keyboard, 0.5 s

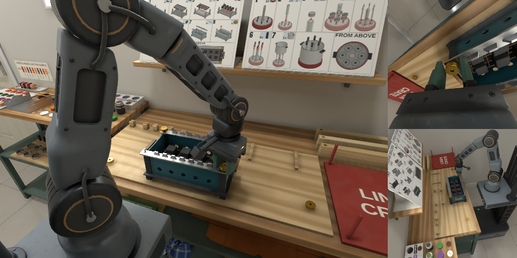R 79 412 472, 0 100 0, -74 0 67, 32. Base. Camera 560, -1 52 85, 100 3 0

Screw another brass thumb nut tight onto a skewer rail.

> q50
